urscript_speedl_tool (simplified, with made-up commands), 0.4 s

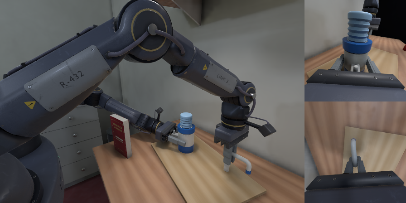R 234 326 387, 1 100 0, -84 0 -54, 11. L 125 329 523, 82 13 -56, -57 0 -82, 64. Base. Camera 387, -2 29 96, 100 5 0

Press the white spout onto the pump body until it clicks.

right: speedl(in_tool([-0.004, -0.010, -0.013, -0.01, 0.00, -2.18]), a=5)
right: rq_move(255)
left: speedl(in_tool([0.000, 0.000, 0.000, 0.00, 0.00, 0.00]), a=5)
left: rq_move(130)
set_base([0.000, 0.000, 0.000])
